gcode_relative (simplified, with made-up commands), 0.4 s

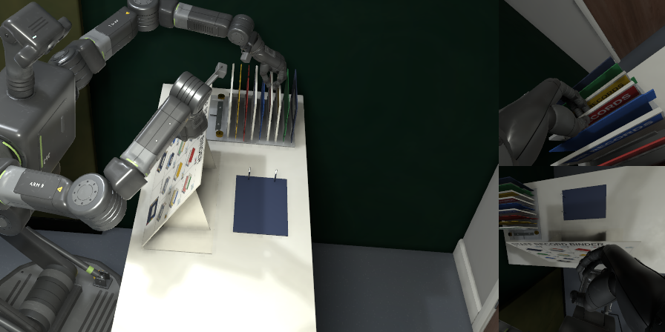R 407 74 367, -67 57 -48, 58 0 -82, 34, tips 15 22 124, 24 72 125, 6 71 125, -10 40 66, -21 39 60. L 552 575 156, 3 8 -100, -97 -22 -5, 1, tips 15 -39 124, 23 -55 125, 6 -55 124, -10 -41 57, -21 -41 52. Base. Camera 795 -1130 1383, -12 72 -68, 97 24 9

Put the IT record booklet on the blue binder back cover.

T1 G91 G1 X0.0 Y0.1 Z0.0 A0.0 B0.0 C0.0 S34.5
T2 G91 G1 X0.5 Y0.3 Z49.6 A0.0 B0.0 C0.0 S0.0
T2 M100 (ring) -0.5 -2.4 -1.2
T2 M100 (little) -0.2 -0.5 -0.9
